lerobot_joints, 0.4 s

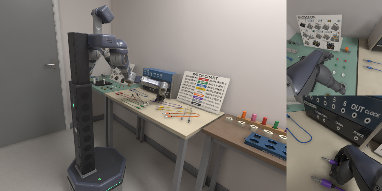R joints -29 53 91 70 -12 -83 -65, 551 -167 -3, -14 38 -91, 94 35 0, 0, tips 18 38 105, 18 60 106, 6 44 65, -10 40 58, -21 39 53. L joints 79 52 -38 103 55 -105 35, 423 435 251, 10 -42 -90, -81 -57 18, 96, tips 15 12 123, 21 -106 124, 4 -106 125, -13 -107 122, -28 -104 102. Torso joints 614. Base. Camera -505 -1116 496, 64 70 -30, 75 -66 6
{"right_j1.pos": -28.8, "right_j2.pos": 53.4, "right_j3.pos": 91.2, "right_j4.pos": 69.9, "right_j5.pos": -12.0, "right_j6.pos": -83.5, "right_j7.pos": -65.2, "right_grip.pos": 0, "right_thumb_x.pos": 18.2, "right_thumb_y.pos": 37.6, "right_thumb_z.pos": 104.9, "right_index_x.pos": 18.3, "right_index_y.pos": 59.7, "right_index_z.pos": 106.4, "right_middle_x.pos": 6.2, "right_middle_y.pos": 43.6, "right_middle_z.pos": 65.4, "right_ring_x.pos": -9.5, "right_ring_y.pos": 40.0, "right_ring_z.pos": 58.3, "right_little_x.pos": -21.1, "right_little_y.pos": 39.2, "right_little_z.pos": 52.8, "left_j1.pos": 78.6, "left_j2.pos": 52.3, "left_j3.pos": -37.8, "left_j4.pos": 103.4, "left_j5.pos": 55.4, "left_j6.pos": -104.6, "left_j7.pos": 35.3, "left_grip.pos": 100, "left_thumb_x.pos": 15.1, "left_thumb_y.pos": 12.0, "left_thumb_z.pos": 123.1, "left_index_x.pos": 21.1, "left_index_y.pos": -105.7, "left_index_z.pos": 124.2, "left_middle_x.pos": 4.0, "left_middle_y.pos": -106.2, "left_middle_z.pos": 125.3, "left_ring_x.pos": -12.5, "left_ring_y.pos": -106.9, "left_ring_z.pos": 121.5, "left_little_x.pos": -28.1, "left_little_y.pos": -104.4, "left_little_z.pos": 102.2, "t1.pos": 614.0, "forward.pos": 0.0, "left.pos": 0.0, "turn_left.pos": 0.0}

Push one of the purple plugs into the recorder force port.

{"right_j1.pos": -32.5, "right_j2.pos": 58.3, "right_j3.pos": 89.2, "right_j4.pos": 80.3, "right_j5.pos": -16.2, "right_j6.pos": -89.8, "right_j7.pos": -59.6, "right_grip.pos": 0, "right_thumb_x.pos": 19.2, "right_thumb_y.pos": 44.5, "right_thumb_z.pos": 101.0, "right_index_x.pos": 20.3, "right_index_y.pos": 50.7, "right_index_z.pos": 102.5, "right_middle_x.pos": 6.2, "right_middle_y.pos": 44.7, "right_middle_z.pos": 61.9, "right_ring_x.pos": -9.6, "right_ring_y.pos": 41.1, "right_ring_z.pos": 56.4, "right_little_x.pos": -21.2, "right_little_y.pos": 40.4, "right_little_z.pos": 50.7, "left_j1.pos": 78.7, "left_j2.pos": 52.3, "left_j3.pos": -37.8, "left_j4.pos": 103.5, "left_j5.pos": 55.4, "left_j6.pos": -104.7, "left_j7.pos": 35.2, "left_grip.pos": 100, "left_thumb_x.pos": 15.1, "left_thumb_y.pos": 12.0, "left_thumb_z.pos": 123.1, "left_index_x.pos": 21.1, "left_index_y.pos": -105.7, "left_index_z.pos": 124.2, "left_middle_x.pos": 4.0, "left_middle_y.pos": -106.2, "left_middle_z.pos": 125.3, "left_ring_x.pos": -12.5, "left_ring_y.pos": -106.9, "left_ring_z.pos": 121.5, "left_little_x.pos": -28.1, "left_little_y.pos": -104.4, "left_little_z.pos": 102.2, "t1.pos": 614.3, "forward.pos": -0.2, "left.pos": 0.0, "turn_left.pos": 0.0}
